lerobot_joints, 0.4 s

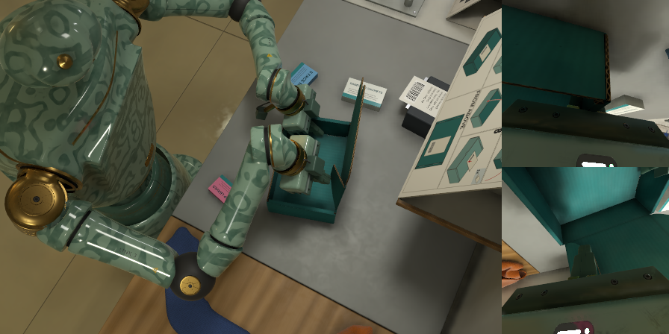R joints 79 14 -59 99 82 -122 109, 600 -22 137, 50 12 -86, 1 99 15, 0. L joints 64 35 -62 113 69 -111 99, 560 151 21, 50 1 -87, -1 100 1, 9. Torso joints 216. Base. Camera 636 -414 1161, -18 35 -92, 97 23 -10
{"right_j1.pos": 78.9, "right_j2.pos": 13.5, "right_j3.pos": -58.5, "right_j4.pos": 98.5, "right_j5.pos": 82.5, "right_j6.pos": -121.7, "right_j7.pos": 109.2, "right_grip.pos": 0, "left_j1.pos": 63.6, "left_j2.pos": 34.8, "left_j3.pos": -62.4, "left_j4.pos": 112.9, "left_j5.pos": 69.2, "left_j6.pos": -111.1, "left_j7.pos": 99.5, "left_grip.pos": 8, "t1.pos": 216.3, "forward.pos": 0.0, "left.pos": 0.0, "turn_left.pos": 0.0}

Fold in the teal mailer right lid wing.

{"right_j1.pos": 79.0, "right_j2.pos": 20.9, "right_j3.pos": -65.0, "right_j4.pos": 113.4, "right_j5.pos": 95.1, "right_j6.pos": -131.9, "right_j7.pos": 125.0, "right_grip.pos": 31, "left_j1.pos": 62.8, "left_j2.pos": 34.7, "left_j3.pos": -62.9, "left_j4.pos": 112.7, "left_j5.pos": 66.7, "left_j6.pos": -109.8, "left_j7.pos": 99.0, "left_grip.pos": 0, "t1.pos": 215.8, "forward.pos": 0.0, "left.pos": 0.1, "turn_left.pos": 0.0}
